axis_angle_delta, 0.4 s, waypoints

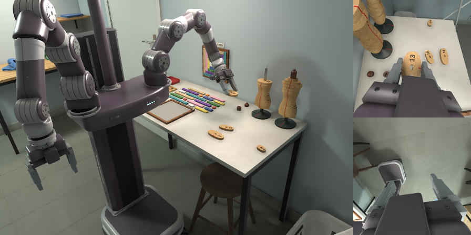R 306 -400 1006, 0 0 -100, 0 -100 0, 94. L 203 579 925, 67 -13 -73, -20 -98 0, 50. Base. Camera 1003 -499 1514, -67 56 -49, 67 74 -6

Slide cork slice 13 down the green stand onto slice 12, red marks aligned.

right position: 0.0 0.0 0.0
left position: 6.3 6.0 12.8; rotation: -0.23 -0.79 0.57 3.2; gripper: 4.0
base: 0.0 0.0 0.0
